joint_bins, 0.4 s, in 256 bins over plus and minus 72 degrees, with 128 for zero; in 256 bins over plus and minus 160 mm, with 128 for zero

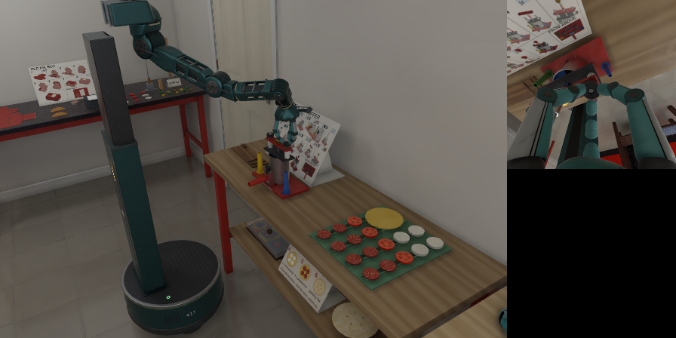R joints 54 59 39 41 -95 96, 479 -422 240, 1 0 -100, -82 -57 -1, 22, tips 0 -19 152, 17 10 152, -17 10 153. Torso joints 782. Base. Camera -345 -1714 906, 40 79 -46, 88 -48 -5

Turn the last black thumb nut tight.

127 118 147 123 138 155 39 128 128 128 128 128 128 128 128 128 128 128 128 128
